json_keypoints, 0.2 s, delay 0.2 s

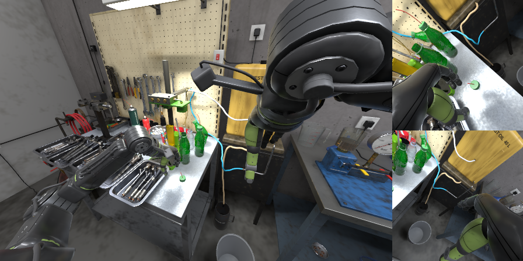R 361 11 334, 0 0 -100, 100 0 0, 96, tips 15 -12 123, 21 106 124, 4 106 125, -13 107 122, -28 104 102. L 449 293 116, -1 0 -100, -99 15 1, 46, tips 15 -16 124, 24 -77 125, 7 -78 125, -10 -40 66, -22 -39 60. Camera 106 37 521, 81 33 -48, 38 -93 0
{"right": {"points": [361.4, 10.9, 453.5, 303.3, 10.7, 333.6, 419.3, 10.6, 333.5], "thumb": [14.9, -12.0, 123.1], "index": [21.1, 105.6, 124.2], "middle": [3.9, 106.3, 125.3], "ring": [-12.6, 106.7, 121.6], "little": [-28.2, 104.3, 102.2]}, "left": {"points": [449.3, 292.7, 236.0, 416.0, 298.0, 116.2, 481.3, 287.8, 115.8], "thumb": [15.0, -16.2, 124.0], "index": [23.5, -76.9, 125.2], "middle": [6.8, -77.7, 124.9], "ring": [-10.0, -40.2, 65.9], "little": [-21.5, -39.0, 59.7]}}

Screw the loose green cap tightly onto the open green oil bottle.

{"right": {"points": [361.1, 10.2, 453.6, 303.0, 10.2, 333.7, 419.0, 10.2, 333.6]}, "left": {"points": [501.1, 270.9, 184.9, 468.5, 276.9, 64.9, 534.0, 265.7, 64.9], "thumb": [15.2, -16.0, 124.0], "index": [23.5, -77.2, 125.1], "middle": [6.8, -77.8, 124.9], "ring": [-10.2, -40.6, 66.0], "little": [-20.7, -38.8, 59.5]}}
